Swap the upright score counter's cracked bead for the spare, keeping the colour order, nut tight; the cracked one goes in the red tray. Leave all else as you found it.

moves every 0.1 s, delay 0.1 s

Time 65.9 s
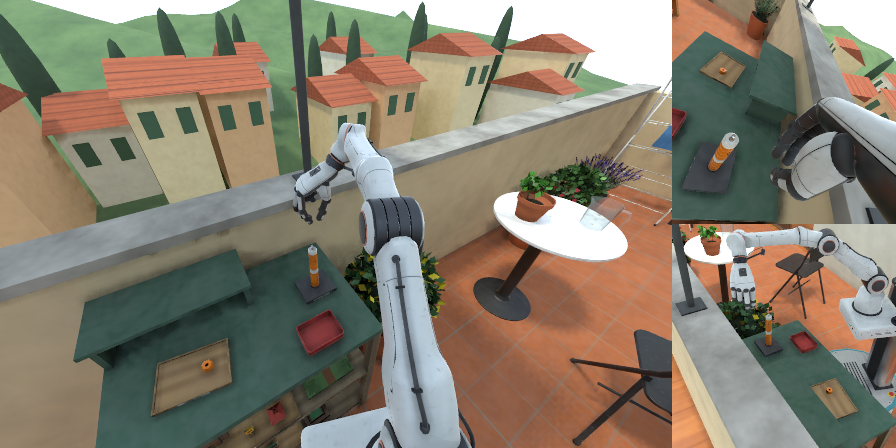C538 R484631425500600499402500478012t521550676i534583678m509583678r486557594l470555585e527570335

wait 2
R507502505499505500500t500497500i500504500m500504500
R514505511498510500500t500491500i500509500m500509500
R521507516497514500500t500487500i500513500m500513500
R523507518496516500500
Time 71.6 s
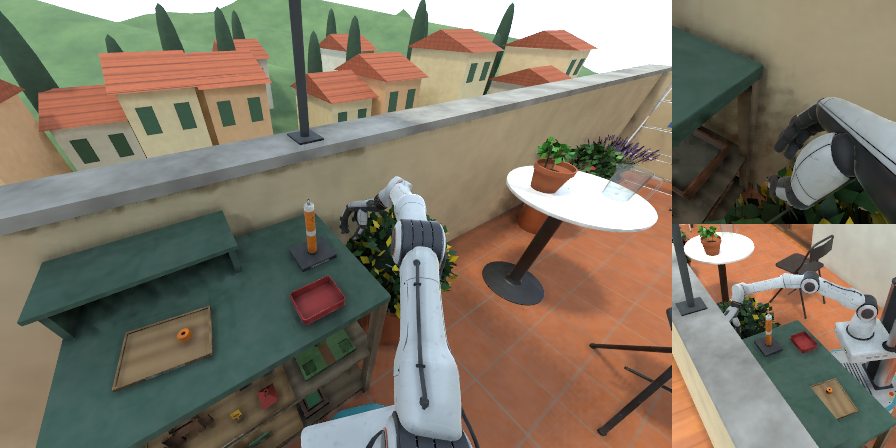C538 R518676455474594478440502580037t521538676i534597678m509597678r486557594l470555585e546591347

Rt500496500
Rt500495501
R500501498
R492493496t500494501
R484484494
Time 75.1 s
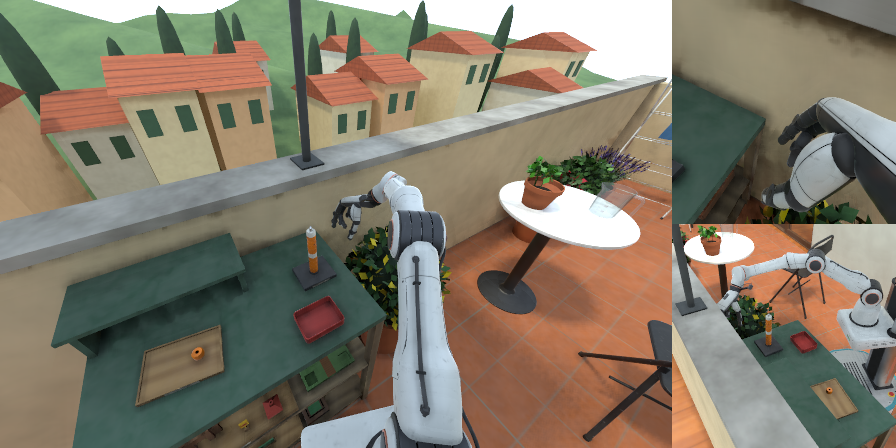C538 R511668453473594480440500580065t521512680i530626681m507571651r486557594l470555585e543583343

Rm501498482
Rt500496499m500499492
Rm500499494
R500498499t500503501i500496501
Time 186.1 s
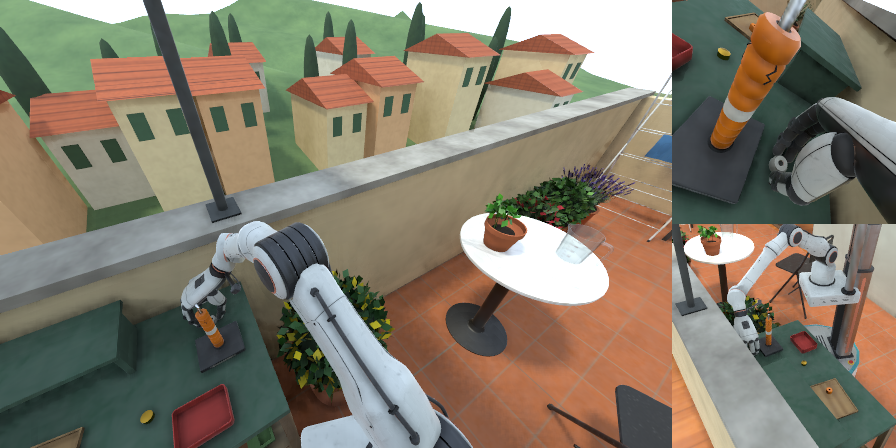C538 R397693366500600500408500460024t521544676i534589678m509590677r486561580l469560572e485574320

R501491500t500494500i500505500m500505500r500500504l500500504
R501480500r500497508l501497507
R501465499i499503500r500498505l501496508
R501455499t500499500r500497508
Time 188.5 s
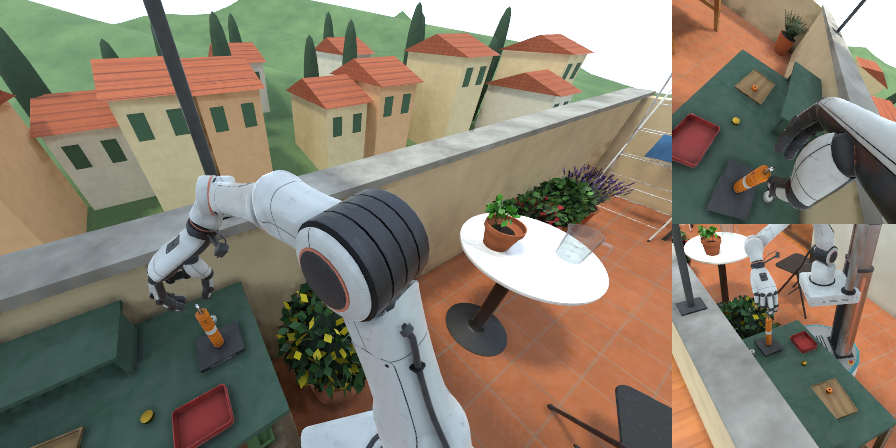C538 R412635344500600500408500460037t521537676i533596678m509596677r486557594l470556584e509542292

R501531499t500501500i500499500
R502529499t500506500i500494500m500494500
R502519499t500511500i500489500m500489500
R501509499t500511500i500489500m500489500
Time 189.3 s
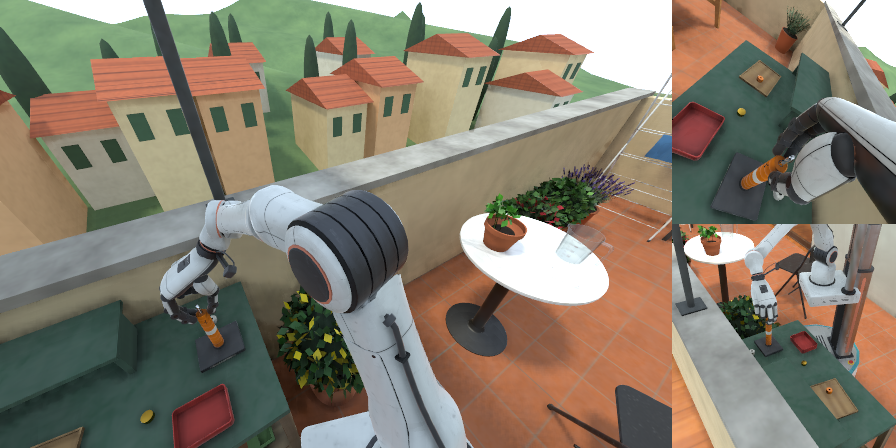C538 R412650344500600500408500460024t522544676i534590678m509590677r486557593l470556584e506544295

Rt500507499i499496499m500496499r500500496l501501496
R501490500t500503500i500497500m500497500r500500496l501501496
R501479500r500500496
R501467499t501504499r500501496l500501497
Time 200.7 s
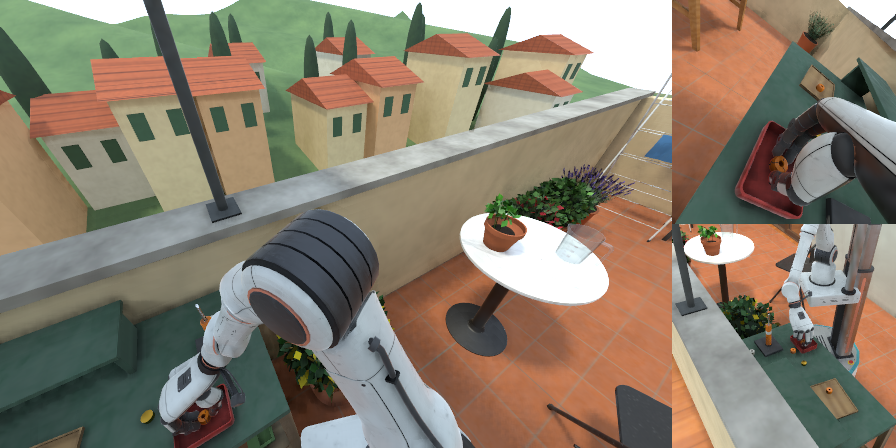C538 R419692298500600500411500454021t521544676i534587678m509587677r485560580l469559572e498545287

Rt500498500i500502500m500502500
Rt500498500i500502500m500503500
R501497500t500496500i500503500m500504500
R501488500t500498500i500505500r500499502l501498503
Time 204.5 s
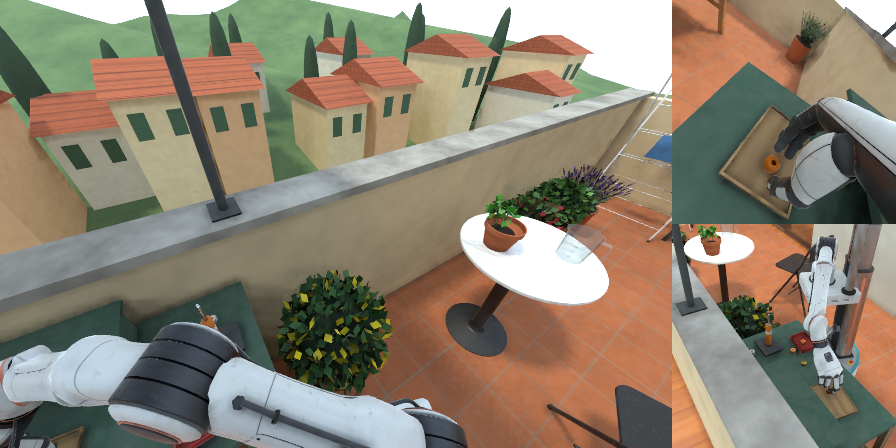C538 R339684272500600500411500454038t521537677i534596678m509597678r486557594l469556584e460578277

R495511496
R498516498t501504500i500497500m500497500
R500515499t501510500i500491500m500492500
R501512500t500512500i500487500m500488500
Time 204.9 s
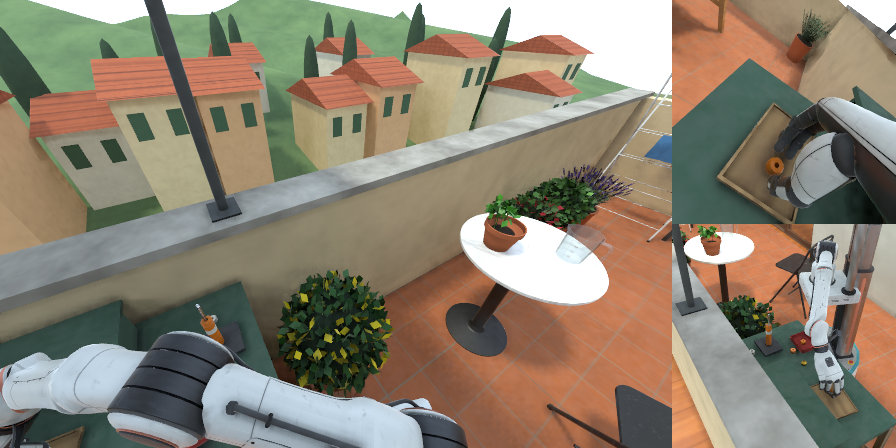C538 R337690271501600500411500454034t521539677i534595678m509595678r486557594l469556584e458583277

R501505500t500505500i500494500m500490500
Rt500499499i499500499m500499500
Rt501507498i499496499m500500499r500500499l501500499
Rt501513496i499494498m500498498r500500496l501500497
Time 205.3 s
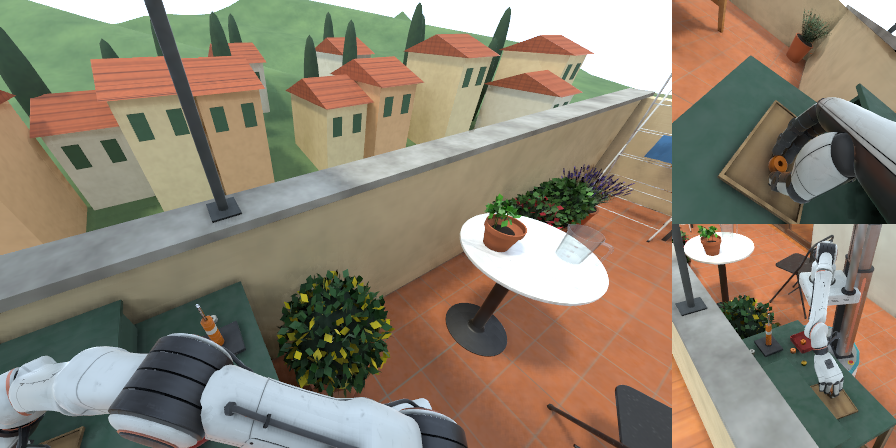C538 R337692271500600500411500454023t521543677i534589678m509587678r486557594l469556584e457584277

Rt501516496i499492498m500495498l501501496
R501498500r500500496l501501496
R501488500t502513497i498492498r500500496l501501496
R501475501r500501496
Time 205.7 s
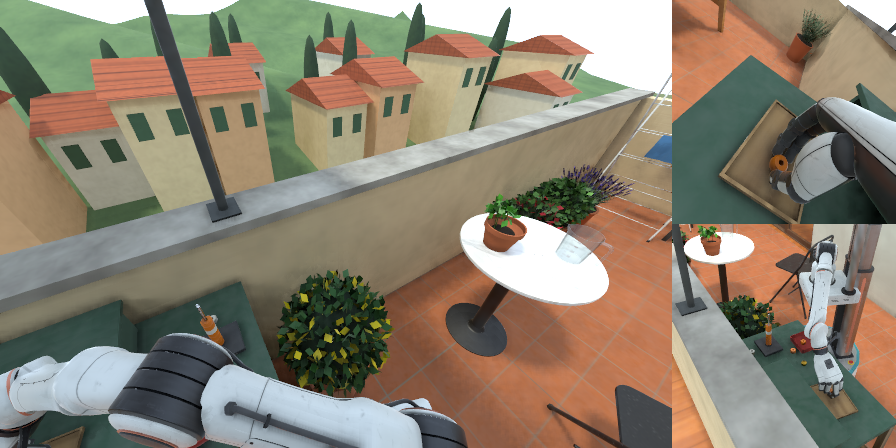C538 R337692271500600500411500454021t521546677i534588678m509588678r486557589l470557580e457584277

R505460505r500501496l500501497
R511453510r500501496l500501497
R519453517
R526458524r500501496l500501497
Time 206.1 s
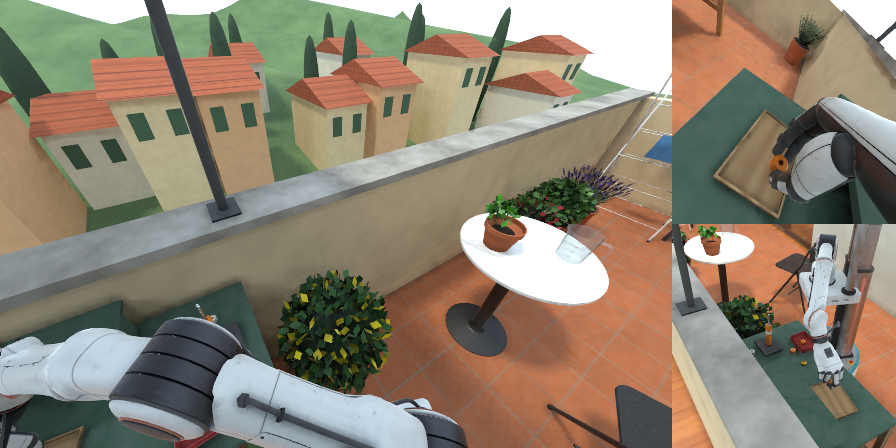C538 R340675274499600500411499454021t522546677i534589679m509587678r486558584l470558576e462576278

R532466530500501499500
R535472534
R537475535r499502498l500500498
R538476536500501498500
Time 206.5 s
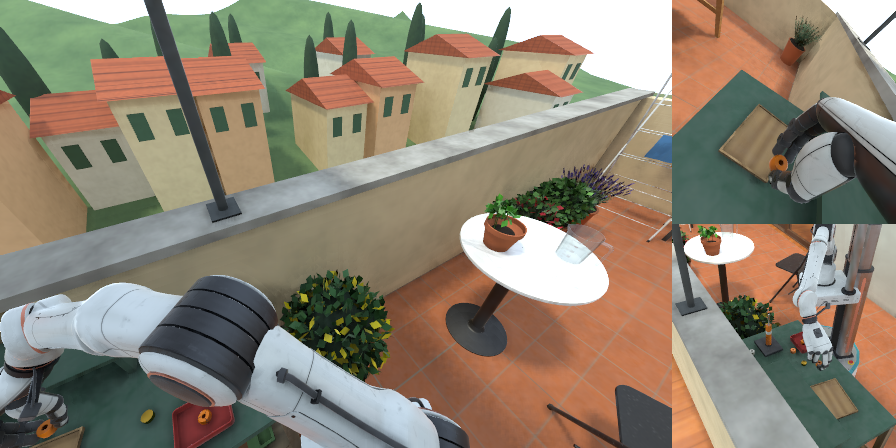C538 R353661287499600500410499456021t522546677i534589679m509587678r486558581l469559573e473561281

R538477536
R537477536
R537477535500501499500
R538477535
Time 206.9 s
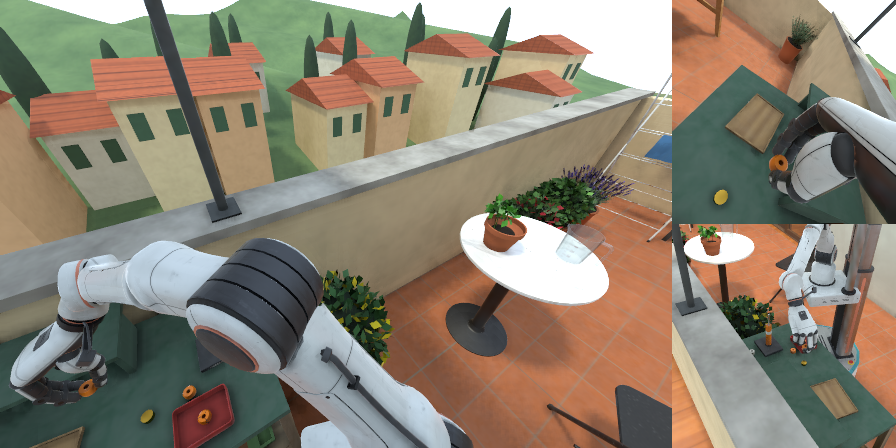C538 R369651303499600500410499457021t522546677i534589679m509587678r486560580l469559572e486552285

R538477536
R538477536500501498500
R538478536
R539480537
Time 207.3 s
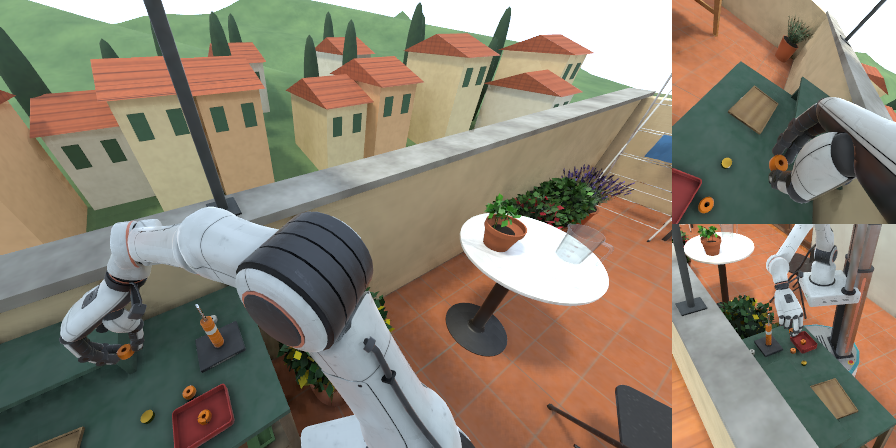C538 R385641318498600500409499458021t522546677i534589679m509587678r486560580l469559572e497546287

R539484538
R540487538500501498500
R539492537
R537495535
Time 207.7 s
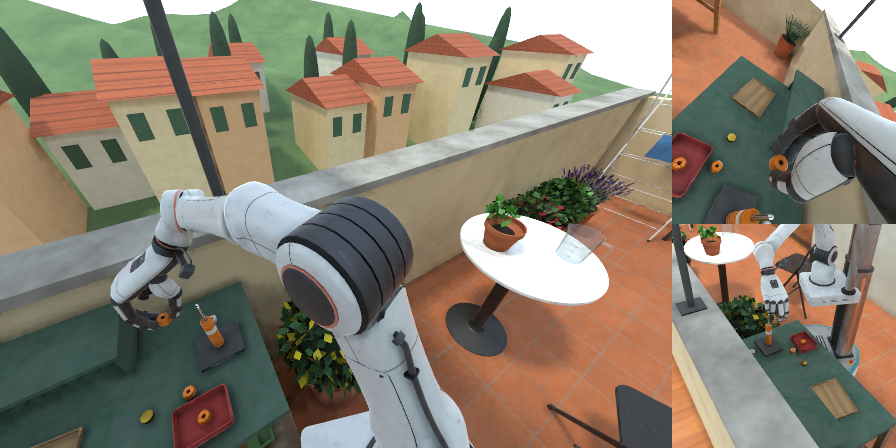C538 R401635334499600500409499459021t522546677i534589679m509587678r486560580l469559572e506542289

R529498527
R519499517500501499500
R510500508
R504500502500500499500
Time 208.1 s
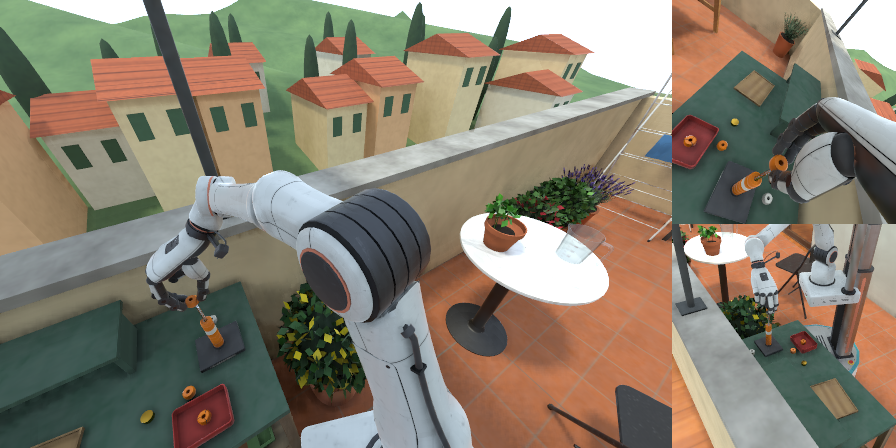C538 R412634344499600500408499460021t522546677i534589679m509587678r486560580l469559572e510542291

Rt500512497r500501499
hold
R501499500
hold
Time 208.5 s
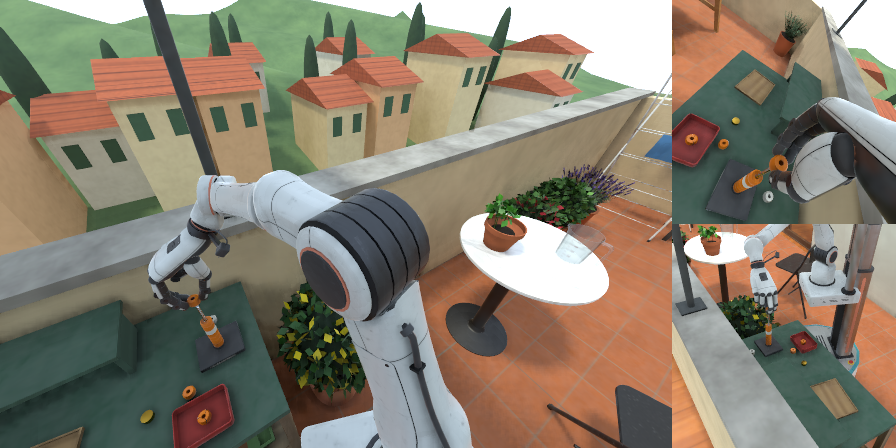C538 R412634345500600500408500460021t521546677i534588679m509587678r486561579l469559572e510542292

hold
R502501500
R502504500
R502507499
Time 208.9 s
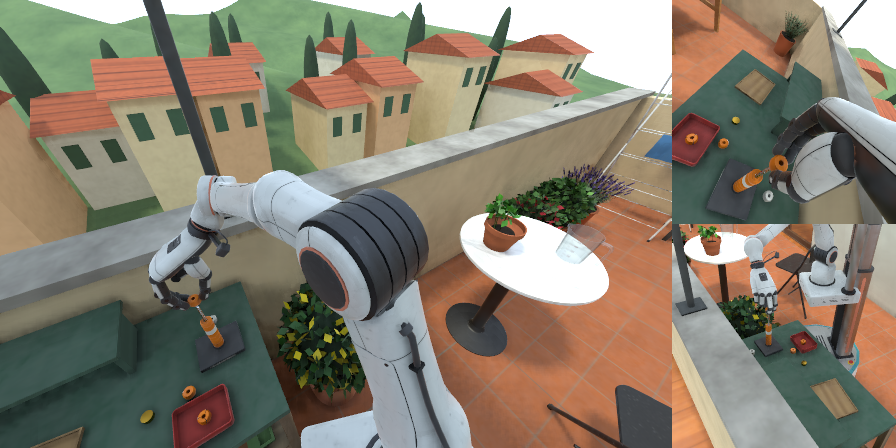C538 R412635345500600500408500460021t521546677i534588679m509587678r486561579l469559572e509542292

R501509499
R501509499
R501506499
hold
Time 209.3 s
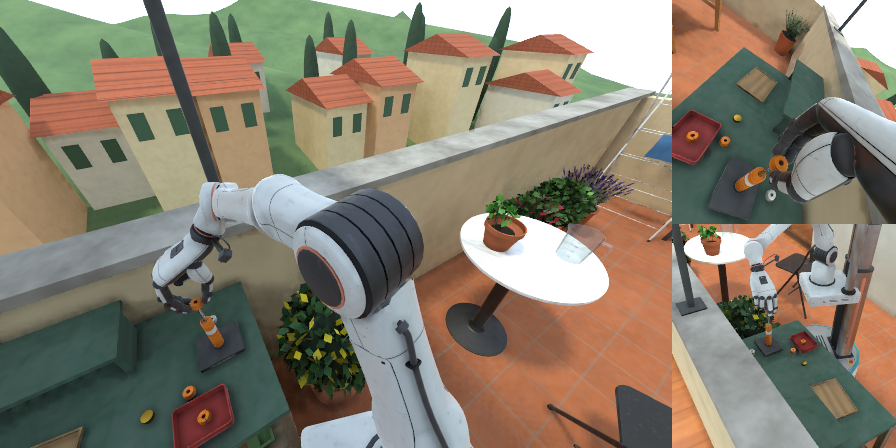C538 R412639345500600500408500460021t521546677i534588679m509587678r486561579l469559572e509543293

R502500500
hold
hold
R501508499
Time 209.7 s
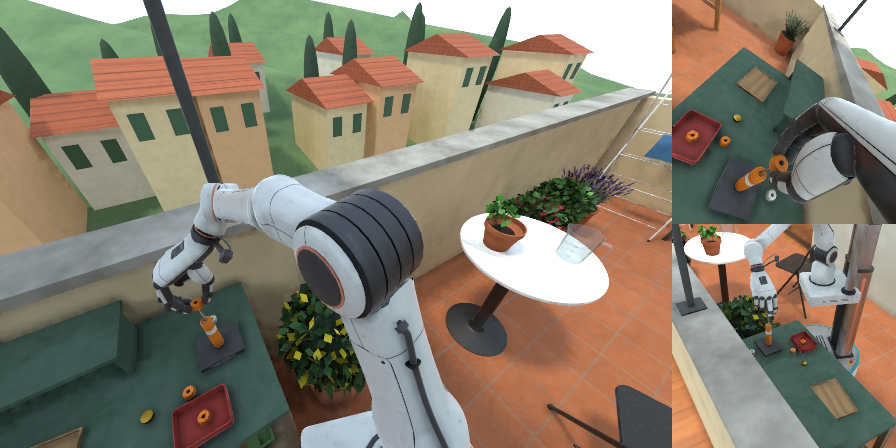C538 R412639345500600500408500460021t521546677i534588679m509587678r486561579l469559572e509543293

R501518499
R501530499
R502535500
R502528500t502511497i500495498m500496498
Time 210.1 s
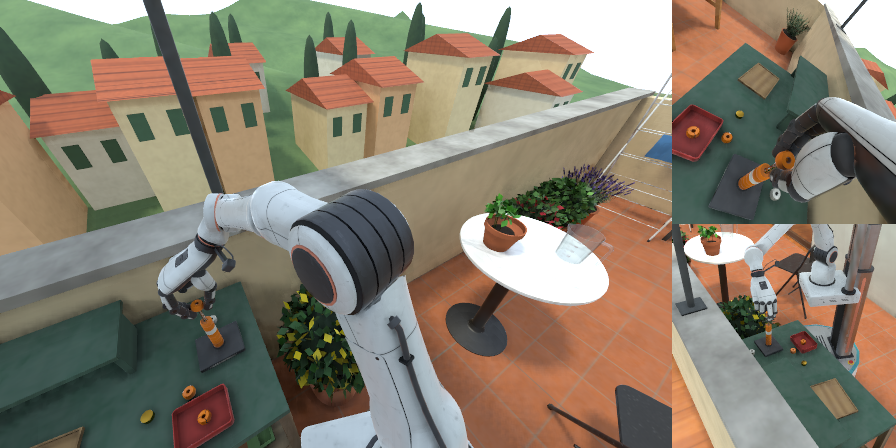C538 R412648345500600500408500460009t521552675i533582677m509584677r486561579l469559572e507544295

R501516499i500498499r500501500l500500501
R501508499t500498500i500503500m500502500r500499502l501499502
R501503499t499487502i501511502m500509502r500497508l501498505
Rt499481502i501515502m500513502r500497512l501497510
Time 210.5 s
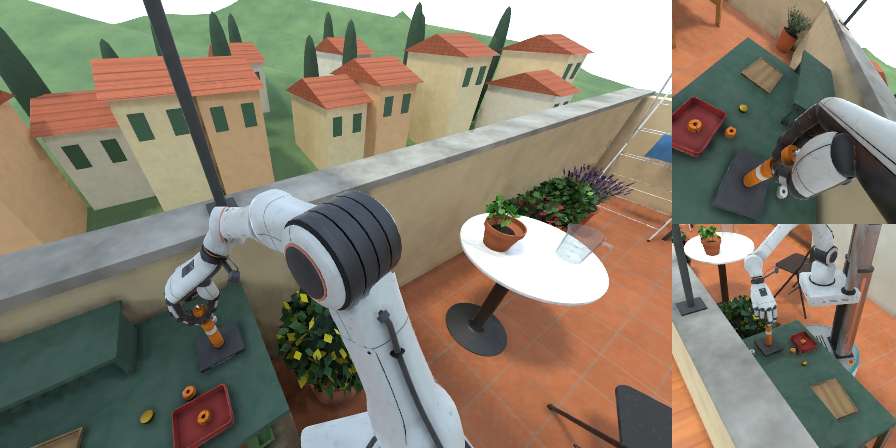C538 R412655345500600500408500460005t522556674i533582676m509584676r486560581l469558573e505546297

Rt499483502i501512501m500511502r500498510l501498506
Rt500491501r500499506
R501497499r500500503l501500502
R501488499
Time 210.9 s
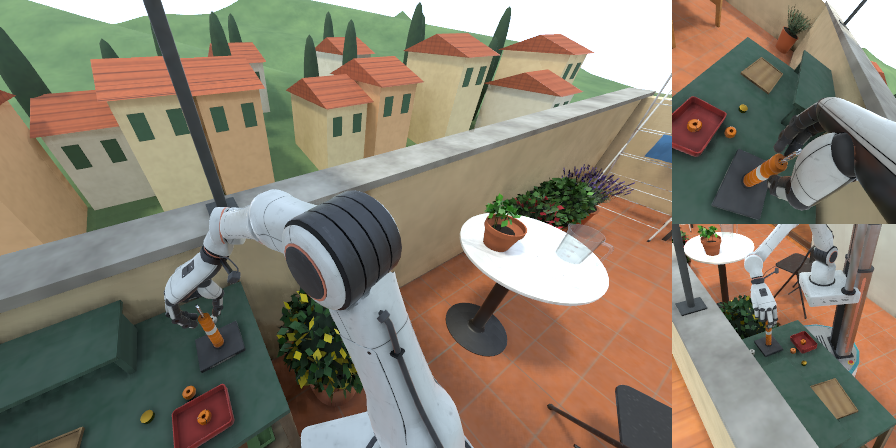C538 R412655345500600500408500460037t521537676i534596678m509596678r486557592l470556581e505545297

R501476499l500500503
R501461500l500500502
R501453500l500500502
R501451500
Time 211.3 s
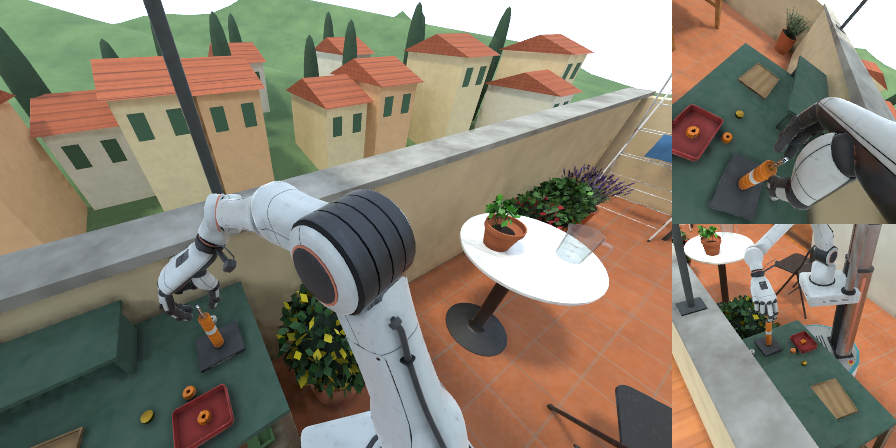C538 R412643345499600500408500460038t521537677i534596678m509596678r486557594l469556584e507544294

R501458498
R498470492
R496483483
R492494470
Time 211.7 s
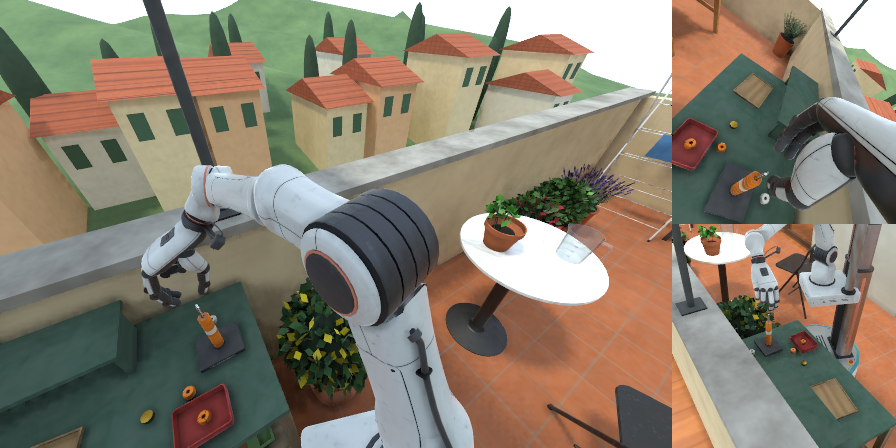C538 R411628343499600500408500460038t521537677i534596678m509596678r486557594l469556585e511541290

R489500458
R486503451
R486508451500500500500
R489517458
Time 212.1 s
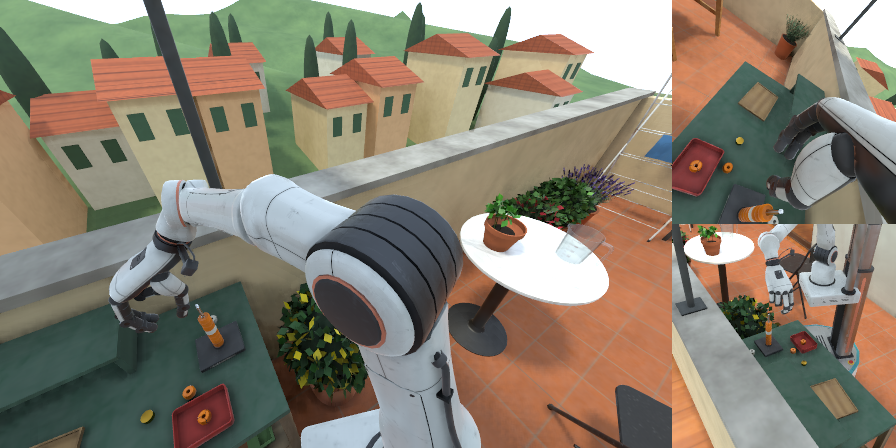C538 R406628325500600500408500460038t521537677i534596678m509596678r486557594l469556585e513538283

R492528467
R495540479
R498549489
R501554495
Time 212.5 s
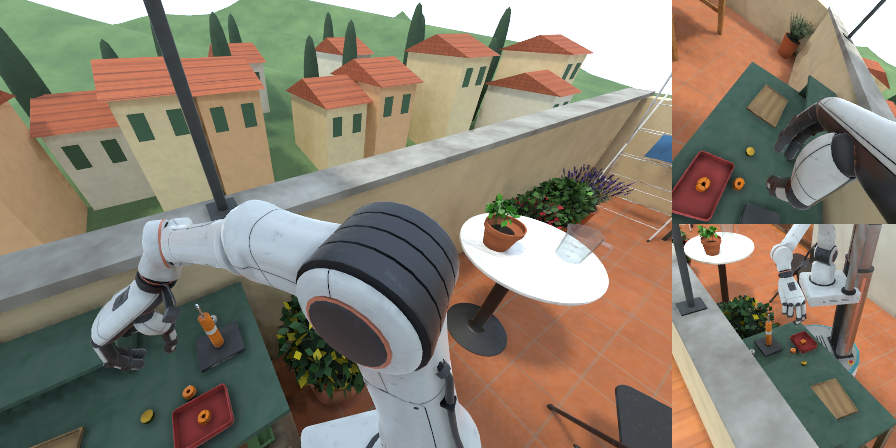C538 R402642313501600500408501460038t521537677i534596678m509596678r486557594l469556585e512538280

R502554499
R502553501
R502554501
R502552501
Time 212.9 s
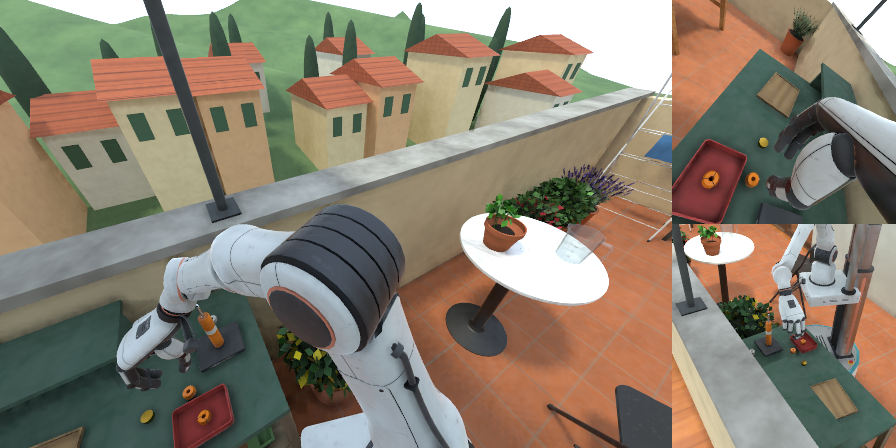C538 R402666312501600500408501460038t521537677i534596678m509596678r486557594l469556585e503542285

R502549501
R502536501
R502523501
R501511501
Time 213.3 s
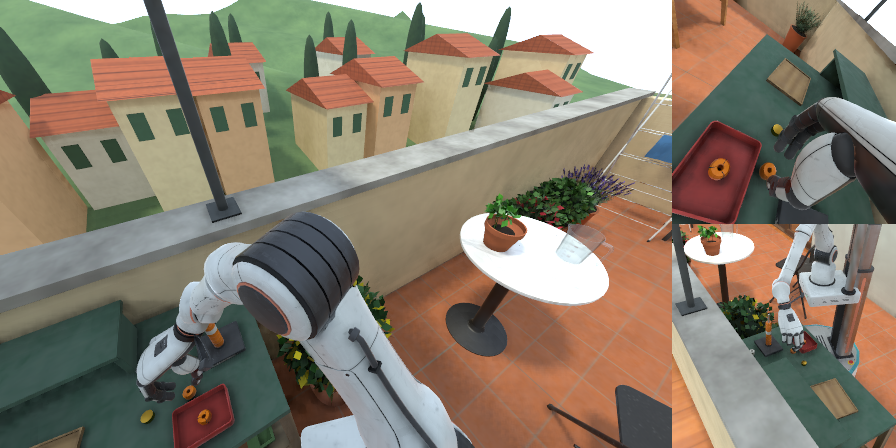C538 R402684312501600499408500460038t521537677i534596678m509596678r486557594l469556585e494548291

hold
hold
hold
R502507499
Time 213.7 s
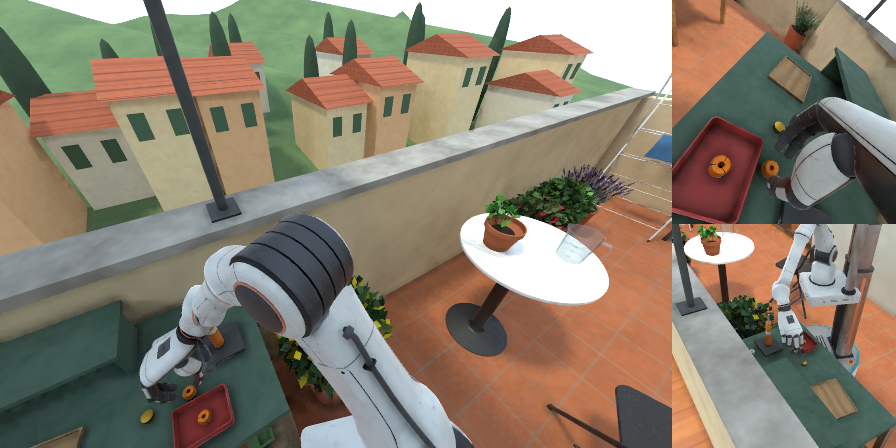C538 R402686312500600500408500460038t521537677i534596678m509596678r486557594l469556585e493550292

R502515499t500503500i500498500m500497500
R501517499t500508500i500493500m500491500
R501513500t500512500i500489500m500488500
R501507500i500489500m500494500
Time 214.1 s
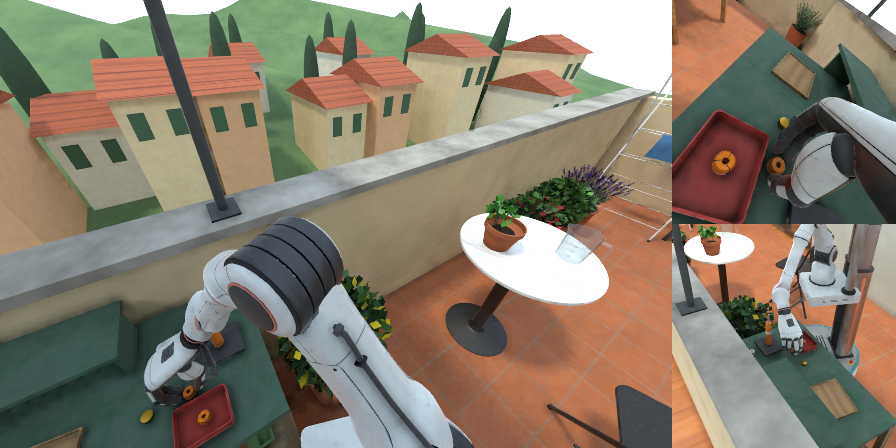C538 R402692312500600500408500460028t521542677i534592678m509590678r486557594l469556585e490552293

Rt500499500i500499500
Rt501503498i499500499m500498498r500500499l501500499
Rt501509497i498498499m500495498r500500496l501500496
R501500500t501513497i499496499m500494498
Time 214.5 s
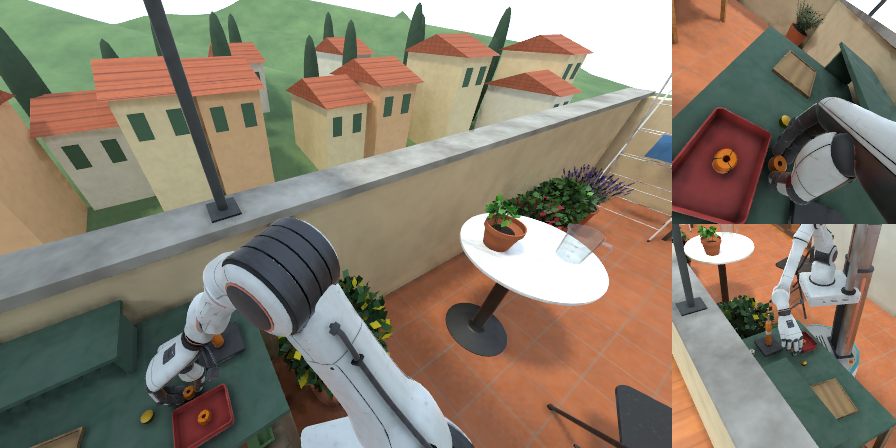C538 R402693312500600500408500460022t521544676i534588678m509587678r486557593l470556584e489553294

R501498500t501512497i499495498r500500496l501501496
R501488500i499494498r500500496l501501496
R501476500r500500496
R500461500r500501496l500501497
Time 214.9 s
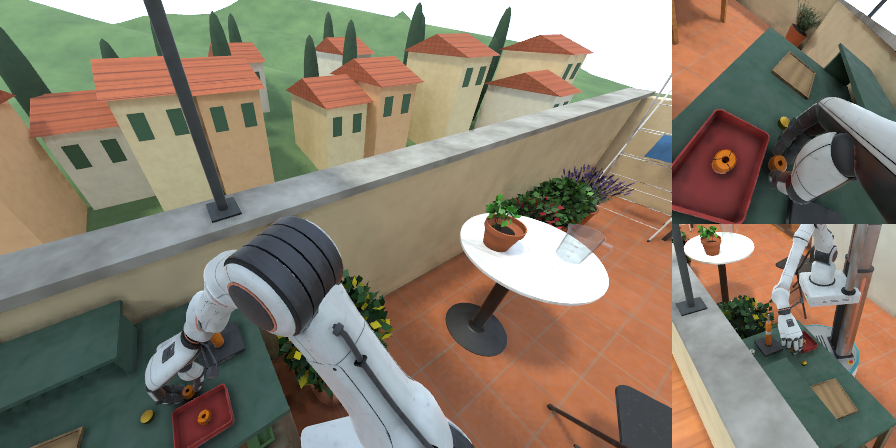C538 R402690312500600500408500460020t522546676i534588678m509587678r486557587l470557578e490552293

R500450499r500501496l500501497
R500445499
R501444501t500511497r499501496l500501497
R502445505
